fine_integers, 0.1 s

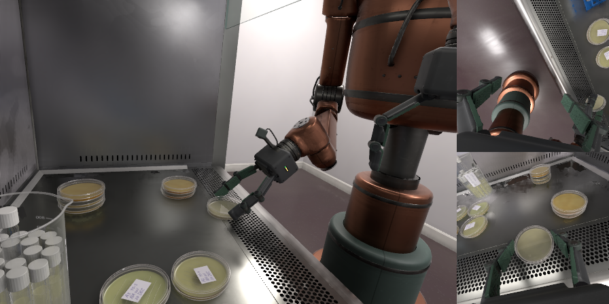R 354 -403 805, 54 -55 -64, -71 -70 0, 91. L 428 -60 973, 0 0 -100, 0 -100 0, 138. Camera 876 -214 1084, -90 -35 -27, -39 92 10
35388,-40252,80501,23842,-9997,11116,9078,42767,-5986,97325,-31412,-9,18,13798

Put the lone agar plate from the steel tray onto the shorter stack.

31899,-37782,80477,23838,-9993,11129,8802,42761,-6003,97334,-31415,-8,8,13800
